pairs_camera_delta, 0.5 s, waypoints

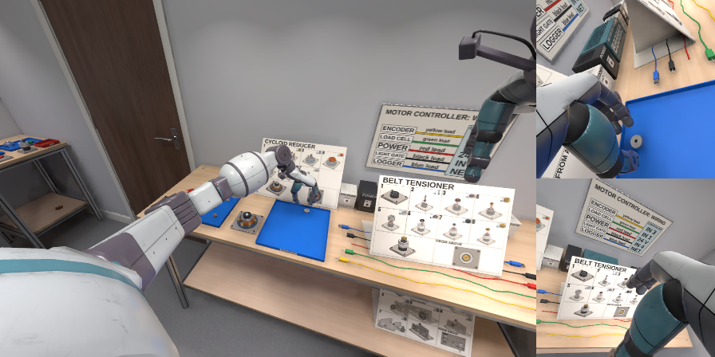R 401 -38 407, 0 85 53, 66 -40 64, 119, tips 21 -13 152, 30 130 154, 6 130 155. L 161 99 949, 2 85 53, -100 7 -7, 38, tips 21 -29 154, 34 -87 155, 9 -87 155. Camera 664, 0 -85 -53

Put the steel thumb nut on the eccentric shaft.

R: position x=-1 y=-1 z=-1 rotation rx=+0.1 ry=-0.1 rz=+0.0 | L: position x=+18 y=+45 z=+34 rotation rx=+0.3 ry=+2.5 rz=+1.0 thumb thumb_x=+0 thumb_y=+0 thumb_z=+0 index index_x=+0 index_y=+0 index_z=+0 middle middle_x=+0 middle_y=+0 middle_z=+0
